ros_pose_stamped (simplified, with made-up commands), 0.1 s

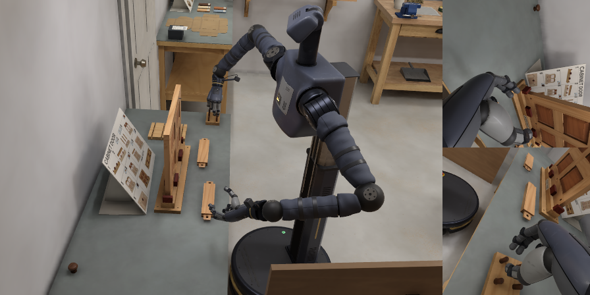R 242 -575 74, 0 1 -100, 40 92 1, 23, tips 15 28 125, 24 66 125, 6 66 125, -10 40 67, -22 39 60. L 434 269 212, 33 -94 4, -65 -20 74, 67, tips 15 -6 124, 24 -88 126, 6 -88 126, -10 -40 66, -22 -39 59. Base. Camera 759 1440 1268, -22 -80 -56, -97 23 5
right_pose: {position: {x: 0.2415, y: -0.5748, z: 0.0738}, orientation: {x: -0.206, y: -0.979, z: -0.004, w: 0.001}}
right_gripper: {position: 0.0235}
right_thumb: {thumb_x: 0.0150, thumb_y: 0.0276, thumb_z: 0.1247}
right_index: {index_x: 0.0235, index_y: 0.0663, index_z: 0.1253}
right_middle: {middle_x: 0.0060, middle_y: 0.0659, middle_z: 0.1255}
right_ring: {ring_x: -0.0100, ring_y: 0.0402, ring_z: 0.0665}
right_little: {little_x: -0.0217, little_y: 0.0390, little_z: 0.0598}
left_pose: {position: {x: 0.4336, y: 0.2695, z: 0.2122}, orientation: {x: 0.679, y: -0.140, z: 0.371, w: 0.618}}
left_gripper: {position: 0.0668}
left_thumb: {thumb_x: 0.0151, thumb_y: -0.0060, thumb_z: 0.1243}
left_index: {index_x: 0.0241, index_y: -0.0877, index_z: 0.1256}
left_middle: {middle_x: 0.0060, middle_y: -0.0879, middle_z: 0.1257}
left_ring: {ring_x: -0.0097, ring_y: -0.0402, ring_z: 0.0656}
left_little: {little_x: -0.0216, little_y: -0.0390, little_z: 0.0591}
base: {forward: 0.0000, left: 0.0000, turn_left: 0.000}

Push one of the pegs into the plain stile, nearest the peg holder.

right_pose: {position: {x: 0.2415, y: -0.5750, z: 0.0647}, orientation: {x: -0.206, y: -0.979, z: 0.000, w: 0.002}}
right_gripper: {position: 0.0236}
right_thumb: {thumb_x: 0.0153, thumb_y: 0.0270, thumb_z: 0.1251}
right_index: {index_x: 0.0236, index_y: 0.0666, index_z: 0.1258}
right_middle: {middle_x: 0.0060, middle_y: 0.0661, middle_z: 0.1255}
right_ring: {ring_x: -0.0100, ring_y: 0.0402, ring_z: 0.0666}
right_little: {little_x: -0.0215, little_y: 0.0390, little_z: 0.0599}
left_pose: {position: {x: 0.4340, y: 0.2695, z: 0.2119}, orientation: {x: 0.679, y: -0.140, z: 0.371, w: 0.618}}
left_gripper: {position: 0.0669}
left_thumb: {thumb_x: 0.0151, thumb_y: -0.0059, thumb_z: 0.1243}
left_middle: {middle_x: 0.0060, middle_y: -0.0877, middle_z: 0.1257}
left_ring: {ring_x: -0.0098, ring_y: -0.0405, ring_z: 0.0655}
left_little: {little_x: -0.0210, little_y: -0.0389, little_z: 0.0582}
